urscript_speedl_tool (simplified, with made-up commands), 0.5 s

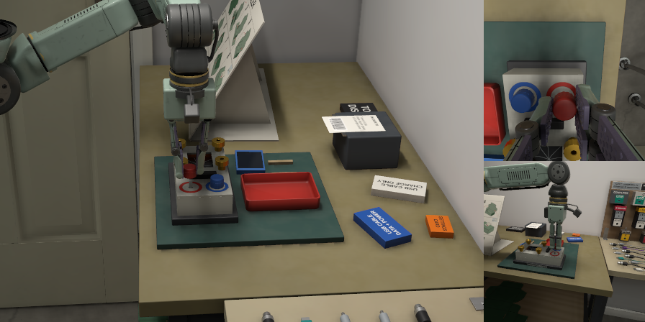R -74 650 1219, 0 100 0, -99 0 -11, 22. Camera 767, 1 47 88, 100 -2 0

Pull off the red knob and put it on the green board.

speedl(in_tool([0.108, 0.033, 0.126, 0.00, 0.00, 0.00]), a=5)
rq_move(255)
